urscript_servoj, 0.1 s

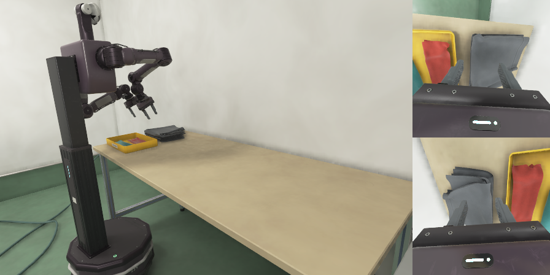R joints 92 8 -113 108 -77 -28 111, 426 -10 208, 42 -7 -90, -89 15 -43, 55. L joints -10 -9 7 123 -17 -88 -93, 464 211 207, 41 -7 -91, 89 -16 42, 69. Torso joints 875. Base. Camera -637 -1432 455, 73 64 -24, 65 -76 -5
servoj([1.6124, 0.1316, -1.9686, 1.8839, -1.3365, -0.4965, 1.9408]) # right
rq_move(127) # right
servoj([-0.1676, -0.1576, 0.1240, 2.1437, -0.2958, -1.5431, -1.6240]) # left
rq_move(95) # left
set_torso([0.875])
set_base([0.000, 0.000, 0.0000])

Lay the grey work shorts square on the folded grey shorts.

servoj([1.6292, 0.1285, -1.9715, 1.9008, -1.3410, -0.4880, 1.9601]) # right
rq_move(67) # right
servoj([-0.1751, -0.1531, 0.1055, 2.1617, -0.2185, -1.5507, -1.6840]) # left
rq_move(65) # left
set_base([0.000, 0.000, -0.0001])
